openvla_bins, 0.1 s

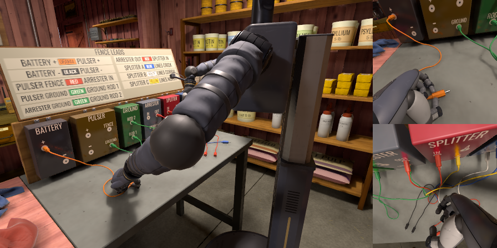R -6 -76 1118, -3 73 -68, -11 67 73, 16, tips 17 25 106, 17 69 108, 7 43 74, -10 41 66, -22 39 59. L -210 240 801, 14 73 67, 96 7 -28, 2, tips 18 -34 106, 19 -58 108, 7 -44 66, -10 -40 59, -21 -39 53. Base. Camera 471, -2 -95 -31

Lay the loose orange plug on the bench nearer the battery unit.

128 128 128 128 128 128 45 128 128 128 128 128 128 128 128 128 128 128 128 128 128 128 128 123 126 128 125 124 0 128 127 127 128 129 127 128 128 128 128 128 128 128 128 128 128 128 128
